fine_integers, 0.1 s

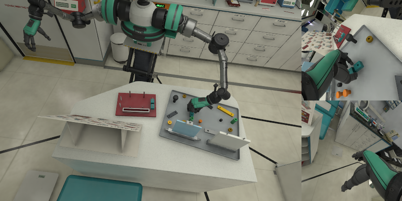R 399 -521 222, -1 0 -100, 98 -20 -1, 96, tips 15 -12 123, 21 106 124, 4 106 125, -13 107 122, -28 104 102. L 446 466 26, 21 -3 -98, -6 100 -4, 17, tips 15 -24 124, 15 -69 126, 6 -44 74, -10 -40 66, -21 -39 60. Base. Camera 1013 278 868, -55 -8 -83, -26 96 8
39877,-52066,22165,-24277,-19876,159,9600,1498,-1206,12306,2109,10566,12423,397,10634,12532,-1252,10669,12162,-2813,10436,10222,44630,46591,2579,-879,29310,-516,1679,1533,-2446,12414,1512,-6887,12566,630,-4363,7413,-985,-4008,6601,-2122,-3893,5972,0,0,0

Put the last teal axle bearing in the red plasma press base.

39884,-52076,22155,-24276,-19874,158,9600,1492,-1200,12307,2112,10562,12425,393,10631,12533,-1256,10666,12164,-2816,10434,10224,44630,46601,2157,-891,29308,-497,1046,1482,-2855,12415,1512,-6284,12565,625,-4367,7426,-989,-4010,6613,-2104,-3901,5969,6,-21,0
